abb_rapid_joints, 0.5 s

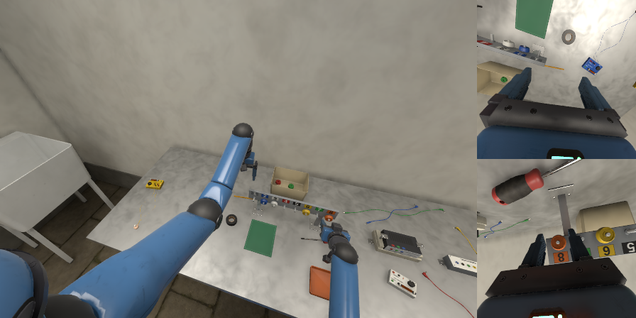R joints 12 -2 96 6 -39 -7, 599 -311 123, 81 -11 -57, 13 99 0, 46. L joints -12 51 61 0 -111 12, 681 93 287, 0 0 -100, 0 100 0, 94. Torso joints 766. Base. Camera 113 14 899, 73 12 -67, 17 -99 0
T_ROB_R: MoveAbsJ [12.0,-1.7,95.6,5.9,-39.1,-7.0], vmax, fine, tool0;
T_ROB_R: g_MoveTo 45.7;
T_ROB_L: MoveAbsJ [-11.6,50.7,60.8,0.0,-111.4,11.6], vmax, fine, tool0;
T_ROB_L: g_MoveTo 94.0;
Set_torso [765.8];
Set_base [0.0,0.0,0.0];

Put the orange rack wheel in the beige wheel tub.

T_ROB_R: MoveAbsJ [11.9,1.6,92.2,5.7,-38.9,-6.7], vmax, fine, tool0;
T_ROB_L: MoveAbsJ [-11.6,50.6,60.9,0.0,-111.5,11.6], vmax, fine, tool0;
